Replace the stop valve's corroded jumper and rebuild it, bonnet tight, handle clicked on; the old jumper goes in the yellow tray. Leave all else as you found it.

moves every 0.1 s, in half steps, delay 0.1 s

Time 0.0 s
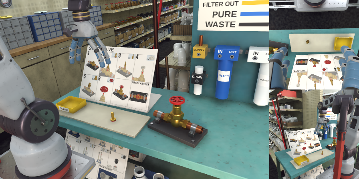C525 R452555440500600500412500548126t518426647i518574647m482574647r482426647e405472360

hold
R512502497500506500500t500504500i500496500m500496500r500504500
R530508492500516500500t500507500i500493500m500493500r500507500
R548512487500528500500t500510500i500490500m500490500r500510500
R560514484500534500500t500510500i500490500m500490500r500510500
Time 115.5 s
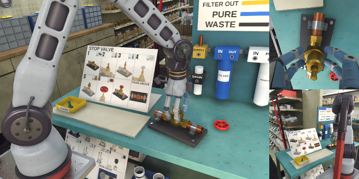C525 R532606418500600500544500590050t519467646i518533646m482533646r482466646e463482395

R500500500500394500500
R500500500500394500500
R500500500500394500500
R500500500501396498500
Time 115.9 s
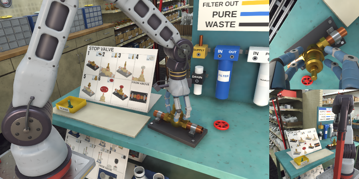C525 R532606418500600500458500591050t519467646i518533646m482533646r482466646e463482395

R500500500501410498500
R500500500498430499500
R500500500498460499500
R500500500500486500500
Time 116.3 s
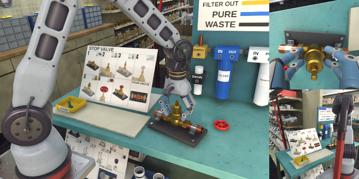C525 R532606418500600500416500554050t519467646i518533646m482533646r482466646e463482395

hold
hold
Rt500501500i500499500m500499500r500501500
Rt500505500i500495500m500495500r500505500
Rt500508500i500492500m500492500r500508500
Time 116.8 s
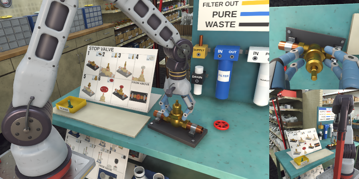C525 R532606418500600500413500549048t519469646i518532646m482533646r482467646e463482395

Rt500511500i500489500m500489500r500511500
Rt500511500i500488500m500488500r500512500
Rt500503499i500495499m500496499r500504499
Rt500515494i500477491m500477491r500522492
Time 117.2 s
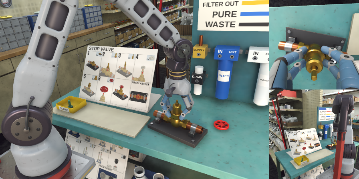C525 R532606418500600500413500549031t519477647i518524647m482524647r482476647e463482395

Rt500528486i500460478m500460478r500539479
R500500500500504500500t500534481i500453470m500453471r500547471
R500498500500526500500i500454471
R500498500500554500500r500545472
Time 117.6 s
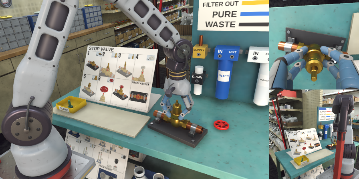C525 R532607418500600500415500552027t520479645i518522645m482522645r482478645e463482395

R500498500500582500500t499532483
R500498500500598500500
R500498500500606500500
R500498500500608500500
